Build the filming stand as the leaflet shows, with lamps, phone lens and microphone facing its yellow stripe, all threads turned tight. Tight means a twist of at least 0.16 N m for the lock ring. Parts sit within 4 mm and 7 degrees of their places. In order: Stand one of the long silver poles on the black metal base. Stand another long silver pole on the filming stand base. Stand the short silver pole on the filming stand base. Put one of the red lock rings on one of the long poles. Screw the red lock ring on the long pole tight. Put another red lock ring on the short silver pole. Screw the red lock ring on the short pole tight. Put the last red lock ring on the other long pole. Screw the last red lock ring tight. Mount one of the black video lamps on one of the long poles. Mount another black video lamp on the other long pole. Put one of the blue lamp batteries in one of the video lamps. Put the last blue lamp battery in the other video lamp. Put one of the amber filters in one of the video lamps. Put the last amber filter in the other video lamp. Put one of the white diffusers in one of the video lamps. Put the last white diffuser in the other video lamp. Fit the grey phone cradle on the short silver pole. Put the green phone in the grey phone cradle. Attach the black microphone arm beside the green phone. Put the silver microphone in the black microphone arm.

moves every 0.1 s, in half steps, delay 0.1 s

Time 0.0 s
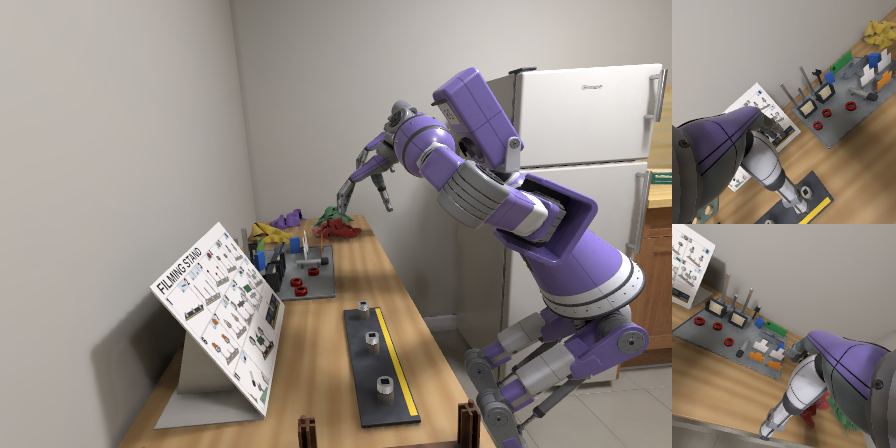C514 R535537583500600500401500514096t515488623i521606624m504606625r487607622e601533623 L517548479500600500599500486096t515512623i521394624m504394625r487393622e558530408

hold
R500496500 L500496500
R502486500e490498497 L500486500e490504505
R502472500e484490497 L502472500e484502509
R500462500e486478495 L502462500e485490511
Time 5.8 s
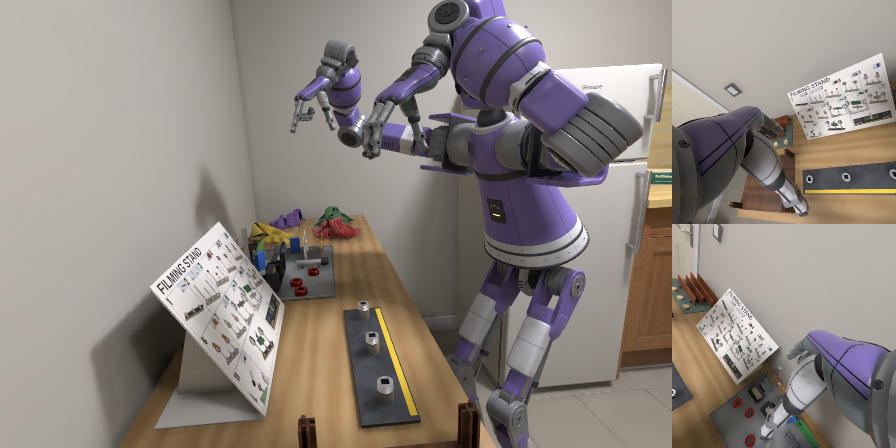C514 R485496513500600500410500457072t515488623i515605624m506543576r490540568e516500577 L527508417500600500590500544096t515512623i521394624m504394625r487393622e591507386

hold
R487514500498502499500t500505502i500490502e504502511 L506510475503500502500e535500483
R471528499496506499500t500510502i500484502e508506519 L515520446508500503500e573498469
R460542497491508498500t500511501i500484501e506518519 L525532416511500506500e596512464
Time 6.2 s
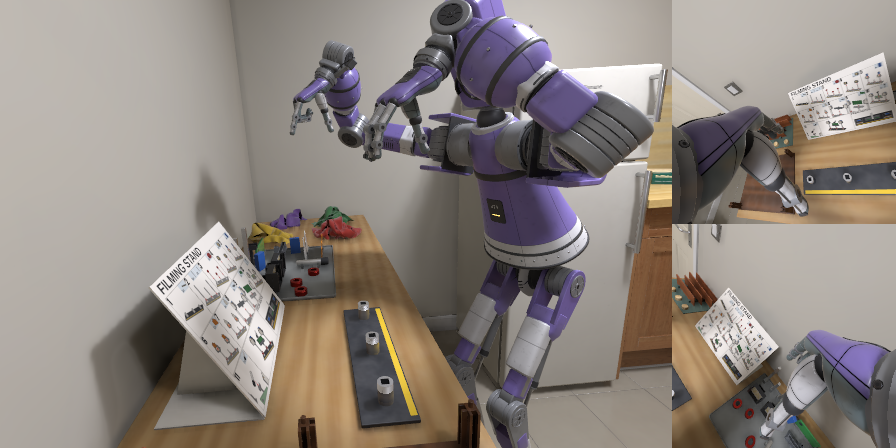C514 R483499513501600499409500458066t515490624i515600625m506544574r490540567e517500578 L528510413499600501590500544096t515512623i521394624m504394625r487393622e594507385

R451550496490510497500t500512500i500489500e502528517 L528538399512500507500e604530468
R442562497490510497500t500510500i500489500 L529544387515500506500e601540475
R442558497488510499500t500511500i500488500 L529540387514500508500
R442558497488512499500t500511500i500489500 L530542390514500508500
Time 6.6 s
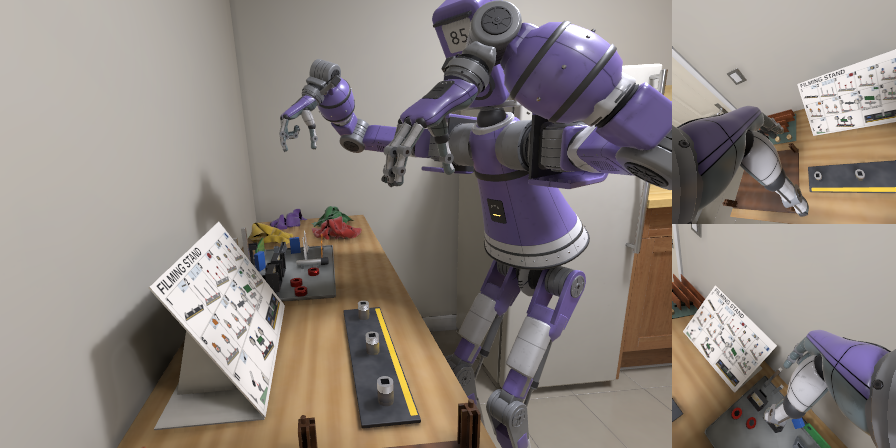C514 R472509512502600492407499464043t515505625i515583626m506544574r490540567e518505581 L533517393495599511590500543096t515512623i521394624m504394625r487393622e614512378

R442560497488512499500t500510500i500488500 L531544388512498507500
R444558495488510499500t500510500i500495500 L530542390512498507500
R442558497490510497500t500509500i500494500 L528540396512500507500
R445558497490512497500t500510500 L518524436
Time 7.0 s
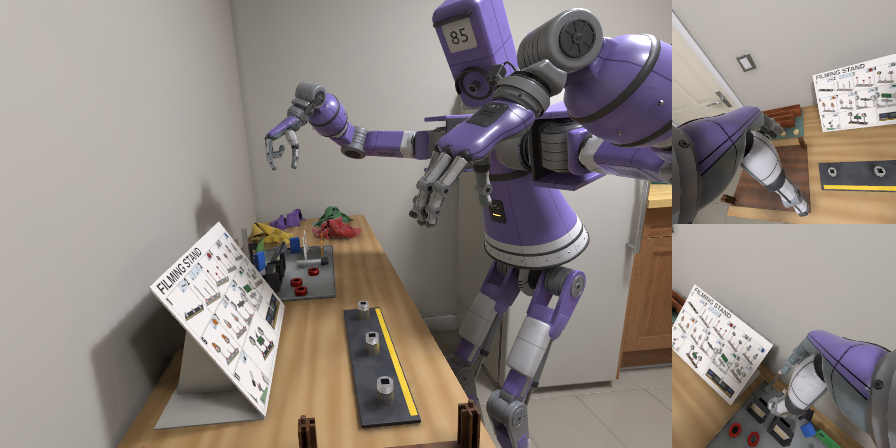C514 R460522511503599483404498472025t515517625i515571626m506543574r490540567e518511582 L540526369490597521590500544096t515512623i521394624m504394625r487393622e630517377

R444560498488512499500t500502499i500493499r500500499 L506510475
R444560498488510499500t501511497i502485496m500500497r500500497 L500502500500498500500
R444558498488510499500t500501500i500499500m500501500r501500500
R444560495488512499500t500509499i500495499m500500499r500500499 L500500500500500500500
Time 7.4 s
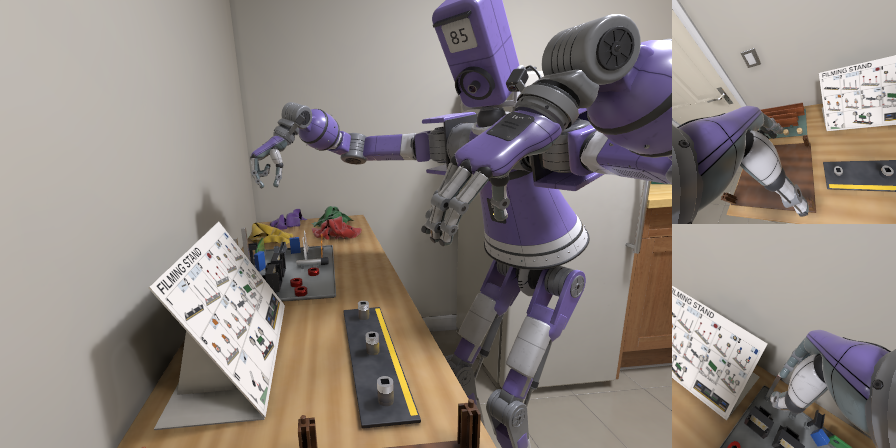C514 R448534510503597476402498479010t516527623i516560624m506543573r490540565e517516580 L541529364488597523590500544096t515512623i521394624m504394625r487393622e633518377

R444560495488512499500t499498501i498508502m500500502r500500501
R442558497488512499500i499505501r500500501
R442558497488510499500
R445558497490510497500
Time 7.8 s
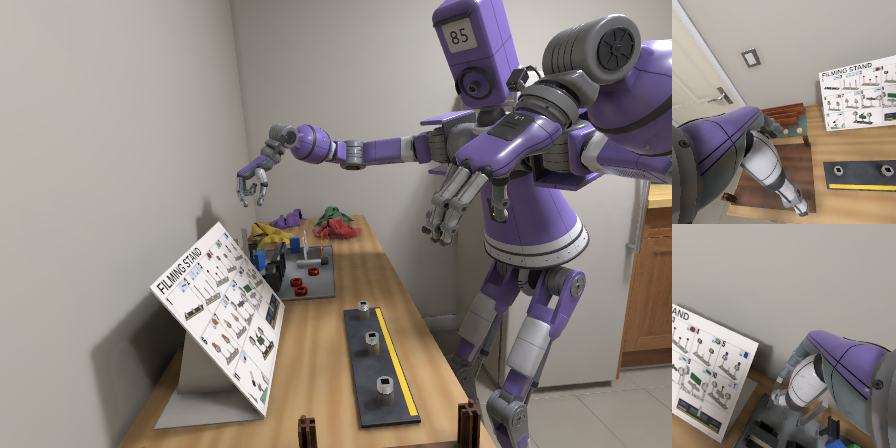C514 R436547509503594467401499488013t515527624i515566625m506544574r490540566e515522576 L541529364489597523590500544096t515512623i521394624m504394625r487393622e633518377

R444560495490512497500
R445558494488512499500
R451552496490510500500
R468544499494506501500
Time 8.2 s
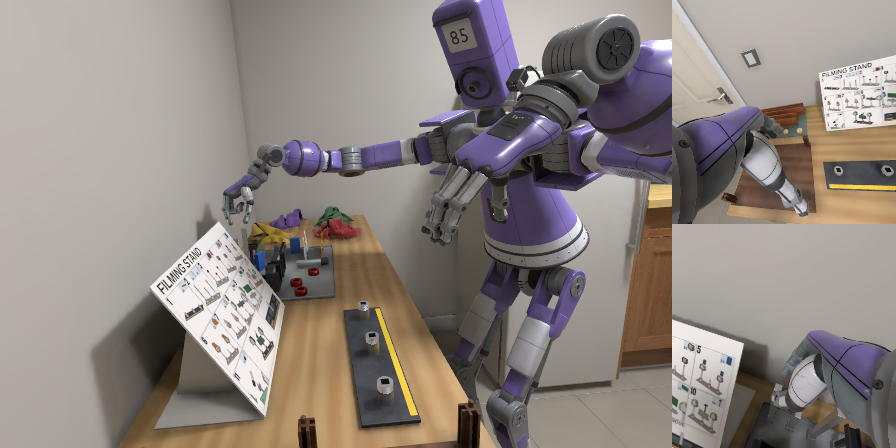C514 R424559508502591460400500495014t515526624i515567626m506544575r490540566e512526568 L541529364489597523590500544096t515512623i521394624m504394625r487393622e633518377

R486534499497504500500
R496520499
hold
hold
